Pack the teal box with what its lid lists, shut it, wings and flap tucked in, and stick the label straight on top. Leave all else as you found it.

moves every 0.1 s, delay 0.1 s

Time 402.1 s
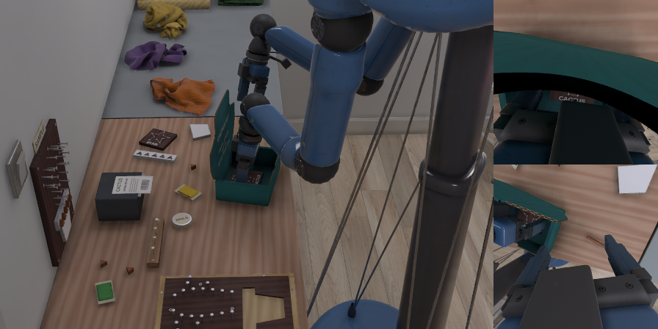C536 R500761685481596478464514592094e578724659 L496789642486599503522500598094e538728567

L504454483
L505456472500500501500
L504462464
L501468458
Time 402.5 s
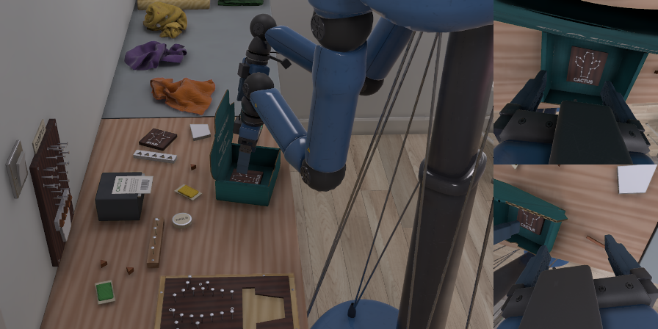C536 R500761685481596478464514592094e578724659 L498770631485599504522500598094e542729559

L497474454
L492480452
L486487452
L479493452
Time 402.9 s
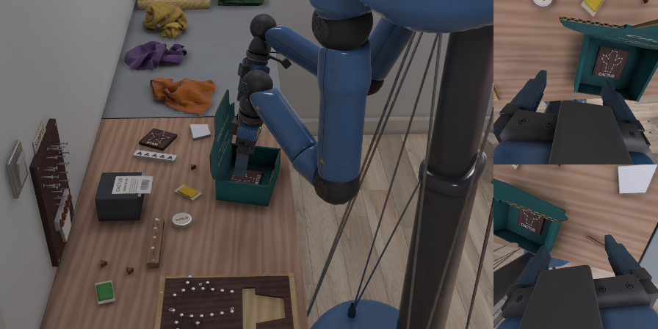C536 R500761685481596478464514592094e578724659 L495761610485599504522499598094e549729548

L471500456
L464508462
L459516471
L456522480
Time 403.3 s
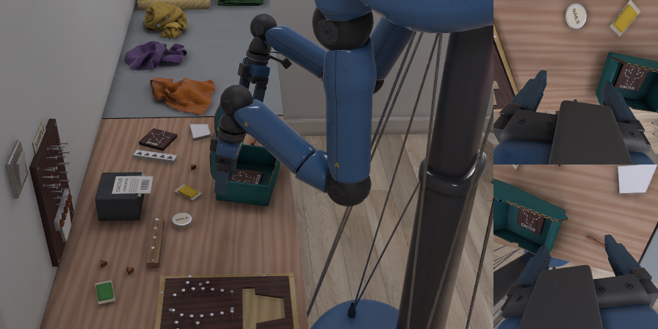C536 R500761685481596478464514592094e578724659 L482762595486599504522499598094e553729548

L456527489
L457532498
L462534506
L468535512500500500500
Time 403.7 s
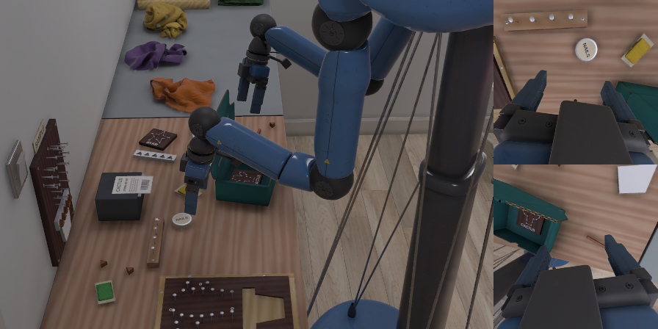C536 R500761685481596478464514592094e578724659 L464775592486599503522500598094e545729555

L476531514
L485524512
L493515509
L498506504
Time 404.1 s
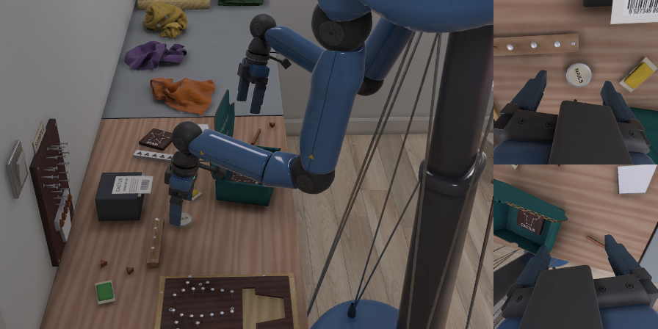C536 R500761685481596478464514592094e578724659 L455787598486599503522500598094e535729559

L499501501500500500500
L500500500
hold
L500503500500500500479
